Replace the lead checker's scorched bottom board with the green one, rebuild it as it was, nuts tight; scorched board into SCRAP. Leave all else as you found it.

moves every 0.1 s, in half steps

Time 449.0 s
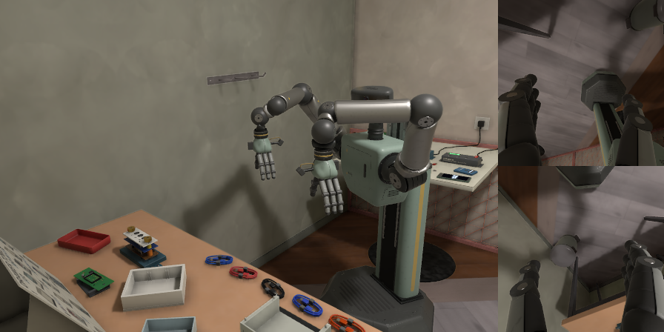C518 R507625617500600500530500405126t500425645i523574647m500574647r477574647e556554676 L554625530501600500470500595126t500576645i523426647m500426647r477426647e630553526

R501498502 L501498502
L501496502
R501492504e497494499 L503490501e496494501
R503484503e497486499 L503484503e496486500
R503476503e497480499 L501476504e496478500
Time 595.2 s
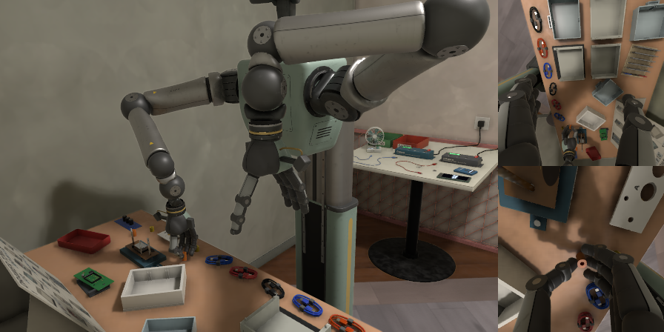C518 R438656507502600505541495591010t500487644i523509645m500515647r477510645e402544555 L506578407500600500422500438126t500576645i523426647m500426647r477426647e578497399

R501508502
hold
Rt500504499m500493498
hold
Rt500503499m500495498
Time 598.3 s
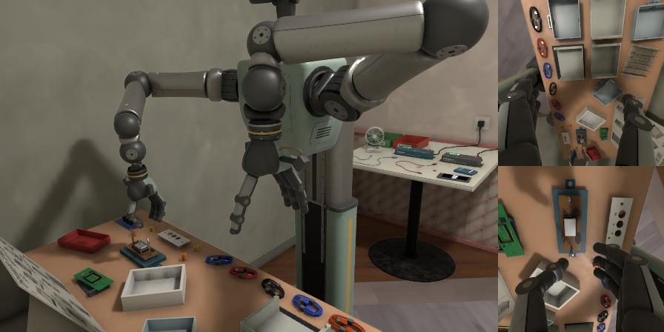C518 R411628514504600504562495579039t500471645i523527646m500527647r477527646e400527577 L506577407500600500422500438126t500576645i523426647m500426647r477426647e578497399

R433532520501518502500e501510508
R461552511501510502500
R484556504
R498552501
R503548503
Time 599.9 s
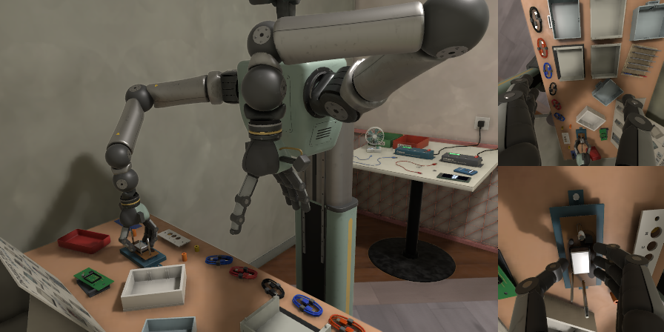C518 R400651516503600504568495573039t500471645i523527646m500527647r477527646e400539575 L506578407500600500422500438126t500576645i523418643m500426647r477418643e578497400

Li500481487r500481487
Li500486490r500486490
hold
hold
hold
Rt500503500i500497500m500496500r500497500
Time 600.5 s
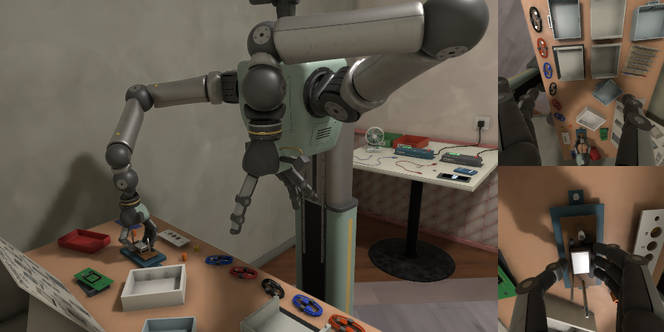C518 R400651516503600504568495573039t500471645i523527646m500527647r477527646e400538575 L506578407500600500422500438126t500576645i523397629m500426647r477397629e578497400

Rt500507500i500493500m500493500r500493500
Rt500510500i500490500r500490500
Rt500505500i500495500m500494500r500495500
Rt500505500i500495500m500494500r500495500
R501498502t500504498i500499499m500498499r500498499
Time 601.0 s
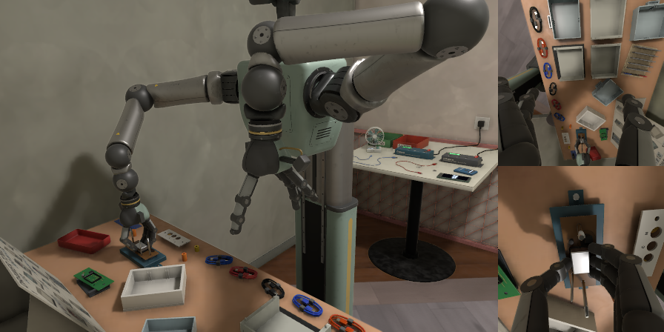C518 R400651516503600504568495573025t500477645i523520647m500521647r477520647e400538575 L506577407500600500422500438126t500576645i523397629m500426647r477397629e578497400

Rt500512495i500495498m500495498r500494498
Rt500520492i500491497m500491497r500491497
R503496501t500520491i500490496m500490496r500490496
R503494501t500520492i500489496m500489496r500489496
R501492502i500489497
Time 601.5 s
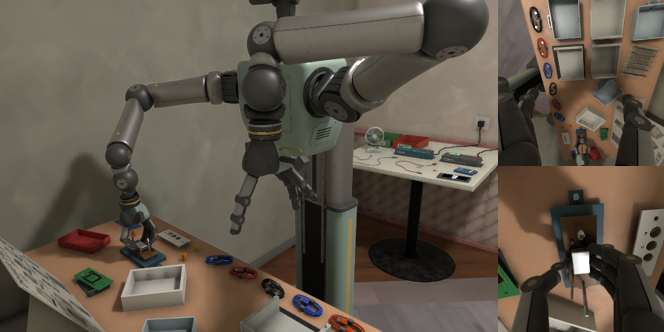C518 R400651516503600504568495573022t500480644i523519646m500520646r477519646e400538575 L506578407500600500422500438126t500576645i523397629m500426647r477397629e578497400

R501492502
R501492502
R501492502
hold
R503496501
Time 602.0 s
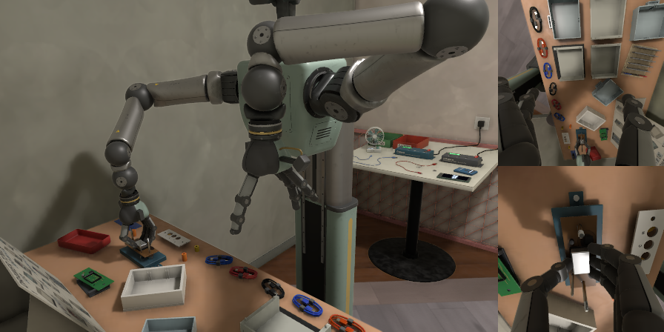C518 R400649516503600504568495573022t500480644i523519646m500520646r477519646e400537575 L506577407500600500422500438126t500576645i523397629m500426647r477397629e578497400

hold
hold
R501496502
R501492502
R501488502
R501482502
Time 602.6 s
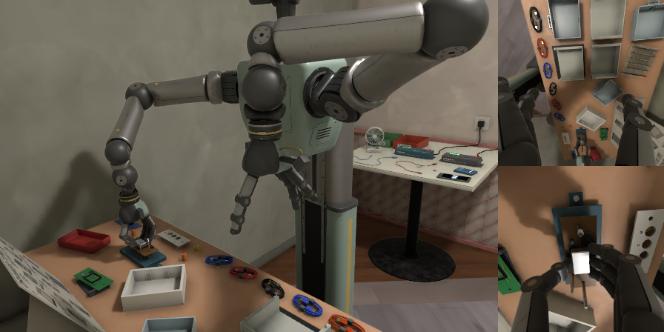C518 R400648516503600504568495573022t500480644i523519646m500520646r477519646e400537576 L506578407500600500422500438126t500576645i523397629m500426647r477397629e578497400

R502474499
R502468499
R501466502e498478501
R501466502
R503466501
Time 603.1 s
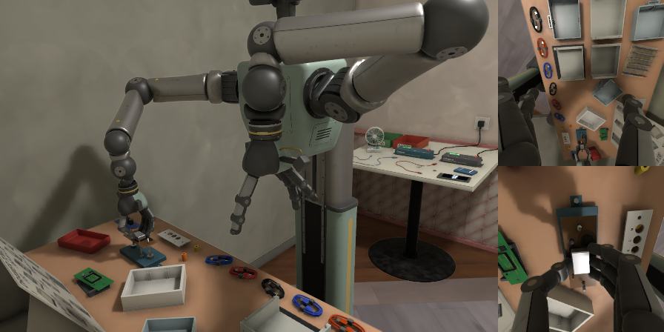C518 R400640516503600504568495573022t500480644i523519646m500520646r477519646e400532577 L506578407500600500422500438126t500576645i523397629m500426647r477397629e578497400

R500464500
R501464502
R501462502
R503460501
R502458499
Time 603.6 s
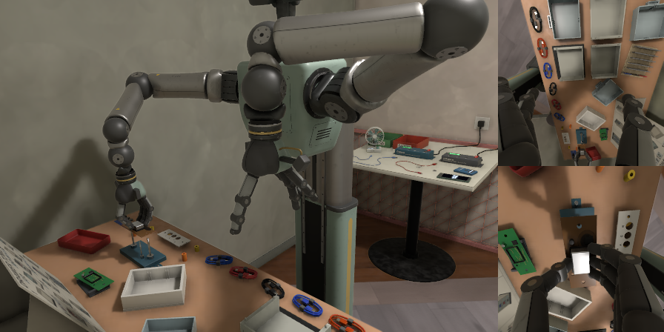C518 R400631516503600504568495573022t500480644i523519646m500520646r477519646e401528580 L506577407500600500422500438126t500576645i523397629m500426647r477397629e578497400

R501472502
R501488502
hold
hold
B502499496
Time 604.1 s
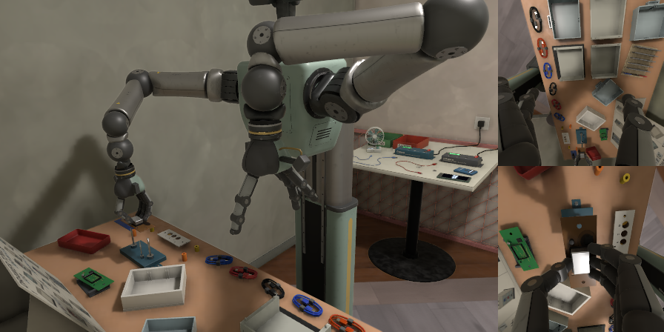C518 R400626516503600504568495573022t500480644i523519646m500520646r477519646e401526580 L506578407500600500422500438126t500576645i523397629m500426647r477397629e578497400

B507497486
B514493471
R494502502499502498500 B521489457
B528486445
B532484437
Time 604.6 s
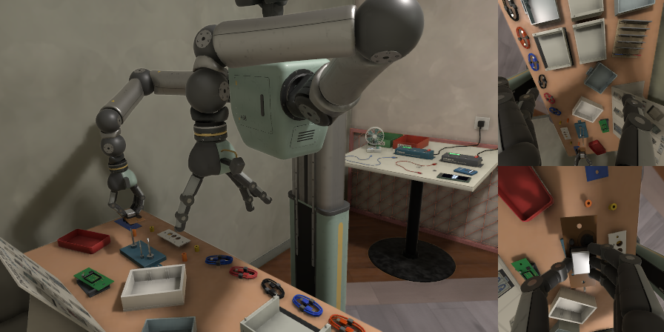C518 R387626534504600504579494561022t500480644i523519646m500520646r477519646e398526595 L476578411500600500413500450126t500576645i523397629m500426647r477397629e551497394

B535482430
B534481430
B533482432
R506496504 B530484437
B526486445
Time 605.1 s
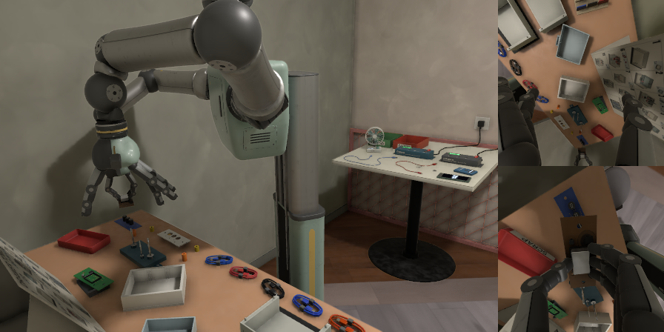C518 R372627571505600502592494539022t500480644i523519646m500520646r477519646e398526627 L426577429500600500404500474126t500576645i523397629m500426647r477397629e495497392

B522488455
B515492470
B507497486
hold
hold
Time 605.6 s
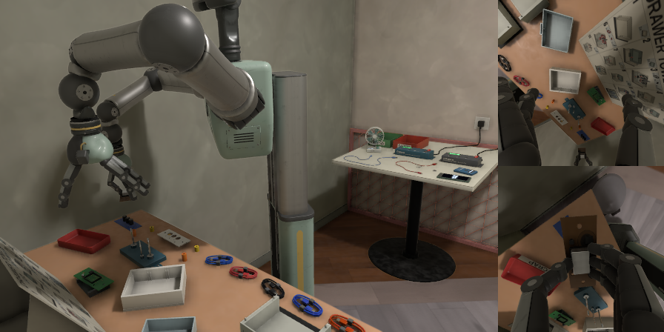C518 R369626582505600501594494532022t500480644i523519646m500520646r477519646e400526639 L413577437500600500402500481126t500576645i523397629m500426647r477397629e474497396

hold
hold
hold
hold
Rt500519493i500488496
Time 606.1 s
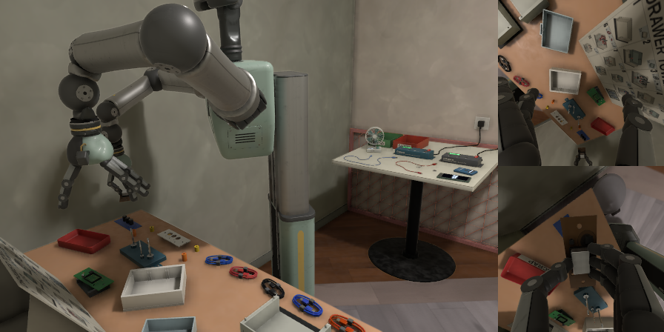C518 R369627582506600502594494532022t500480644i523519646m500520646r477519646e400526638 L413578436500600500402500481126t500576645i523397629m500426647r477397629e473497396

hold
hold
hold
hold
R487500482500490500500 L492510523501494504500t500499500m500501500e487484511
